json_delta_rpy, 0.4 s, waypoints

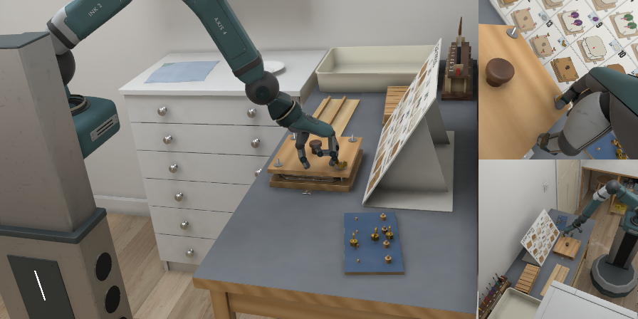R 258 -536 72, 0 -1 -100, 32 -95 1, 27, tips 15 18 124, 14 76 125, 7 44 74. Base. Camera -949 -849 711, 83 35 -44, 33 -93 -12

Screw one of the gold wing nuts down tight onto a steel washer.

{"arm": {"position": {"x": 18.3, "y": -26.3, "z": -0.5}, "rotation": {"roll": 0.2, "pitch": 0.0, "yaw": 1.2}, "grip": 0.27, "thumb": {"thumb_x": 0.3, "thumb_y": -0.9, "thumb_z": -0.1}, "index": {"index_x": 0.6, "index_y": -3.0, "index_z": 0.7}, "middle": {"middle_x": 0.0, "middle_y": 0.1, "middle_z": -0.1}}}
